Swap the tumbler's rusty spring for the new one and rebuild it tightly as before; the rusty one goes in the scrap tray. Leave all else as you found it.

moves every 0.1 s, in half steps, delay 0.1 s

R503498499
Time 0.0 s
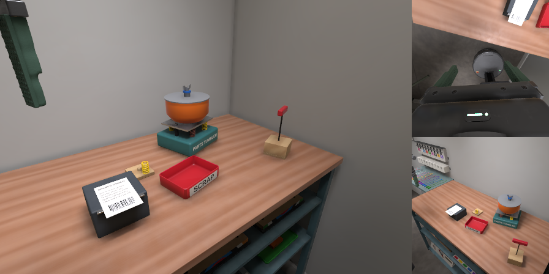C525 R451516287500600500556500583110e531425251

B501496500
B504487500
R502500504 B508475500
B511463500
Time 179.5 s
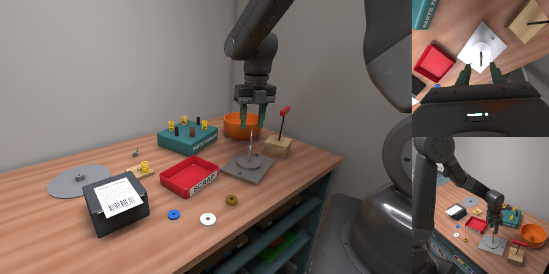C525 R533563408500600500598500519045e548435348

R422478548
R413496552
R411510551
R413520552
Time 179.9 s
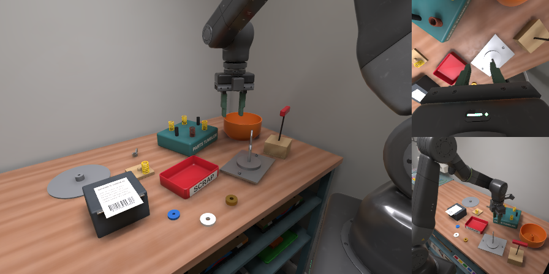C525 R516559419500600500598500519045e539441355

R415524553
R416530551
R419534546
R433538540
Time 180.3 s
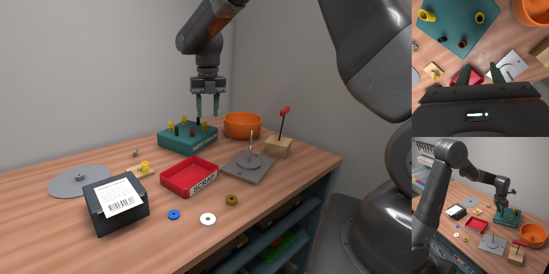C525 R499565429500600499598500519045e530450362

R448536530
R473522515
hold
hold
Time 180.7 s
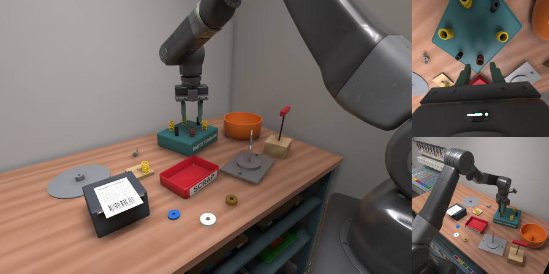C525 R487572436500600499598500519045e522460368

R501498498
hold
R501510498
R502528497
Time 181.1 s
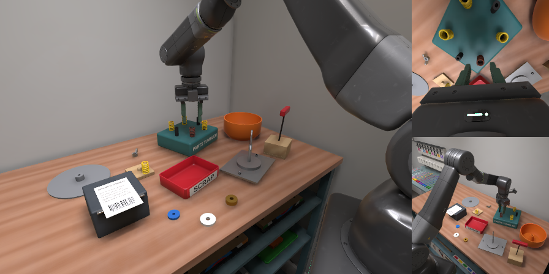C525 R487572436500600500598500519045e521461369

R502542497
R501546498
R501534498
R501516498
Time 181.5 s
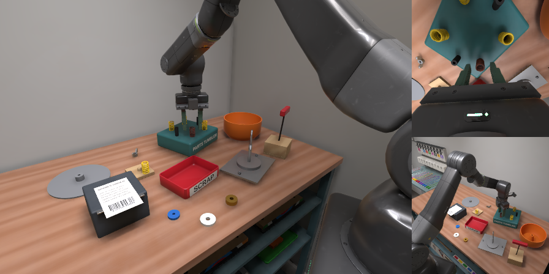C525 R487580436500600500598500519045e520464371

hold
hold
R499496497502500501460
R499496497502500501460
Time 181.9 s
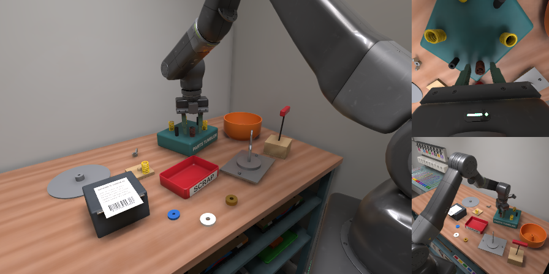C525 R487583436500600500598500519045e519465371

R501498498500500500460
hold
hold
R502498497500500500471
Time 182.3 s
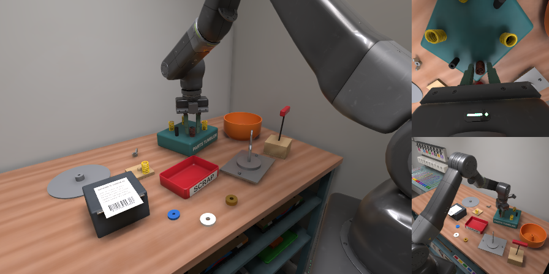C525 R487583436500600500598500519021e519465371

hold
hold
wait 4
R499470497
R499442497
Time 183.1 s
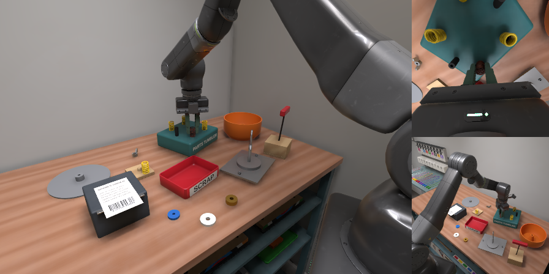C525 R487582436500600500598500519021e519465371

R501428494
R501432482
R501448450
R499470417
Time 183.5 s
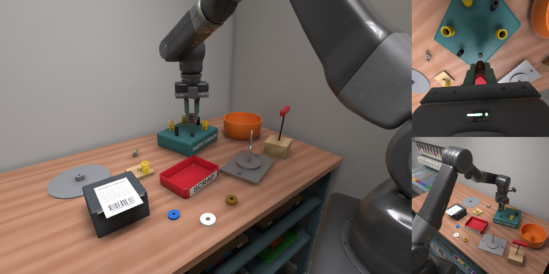C525 R487567431500600500598500519021e523455364

R498490398
R500506394
R500520394
R501530397
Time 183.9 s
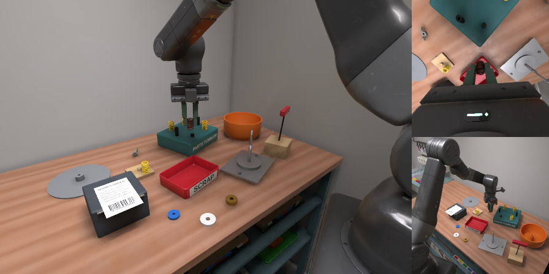C525 R487567412500600500598500519021e524448354

R500544403
R500556415
R500564440
R501562466
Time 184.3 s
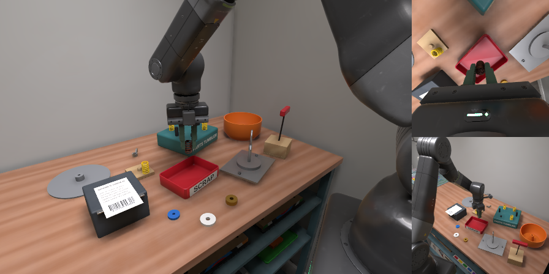C525 R487580391500600500598500519021e519447346

R503538483
hold
hold
hold
